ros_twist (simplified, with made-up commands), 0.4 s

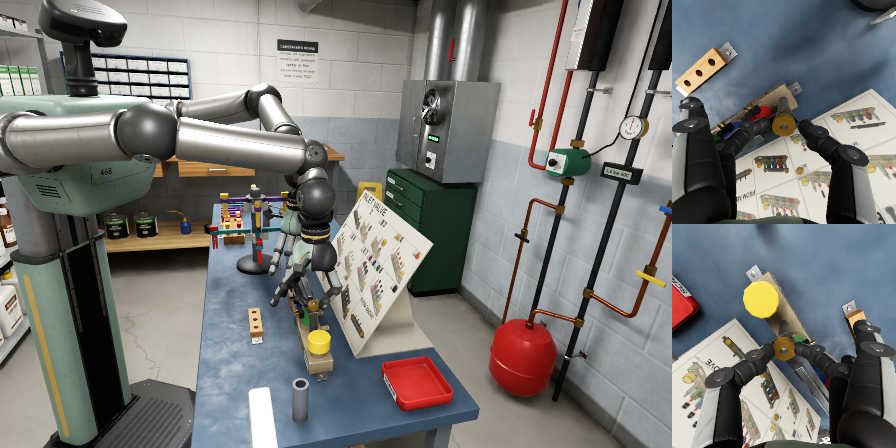R 688 -124 120, 1 0 -100, -100 -1 -1, 19, tips 0 -19 144, 23 83 143, 0 18 146, -23 78 145. L 589 58 121, -1 1 -100, 15 99 1, 32, tips 0 26 145, 23 -93 138, 0 -24 147, -23 -94 136. Base. Camera 881 -814 564, -20 92 -35, 97 23 5

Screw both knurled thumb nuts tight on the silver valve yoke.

right_twist: {linear: {x: 0.000, y: 0.000, z: 0.000}, angular: {x: 0.00, y: 0.00, z: 0.00}}
right_gripper: {position: 0.004}
right_thumb: {thumb_x: 0.000, thumb_y: 0.000, thumb_z: 0.000}
right_index: {index_x: 0.000, index_y: 0.000, index_z: 0.000}
right_middle: {middle_x: 0.000, middle_y: 0.000, middle_z: 0.000}
right_ring: {ring_x: 0.000, ring_y: 0.000, ring_z: 0.000}
left_twist: {linear: {x: 0.001, y: 0.000, z: 0.001}, angular: {x: 0.00, y: 0.00, z: 0.16}}
left_gripper: {position: 0.032}
left_thumb: {thumb_x: 0.000, thumb_y: -0.003, thumb_z: 0.000}
left_index: {index_x: 0.000, index_y: -0.007, index_z: -0.007}
left_middle: {middle_x: 0.000, middle_y: 0.002, middle_z: 0.000}
left_ring: {ring_x: 0.000, ring_y: -0.009, ring_z: -0.008}
cmd_vel: {linear: {x: 0.000, y: 0.000}, angular: {z: 0.000}}
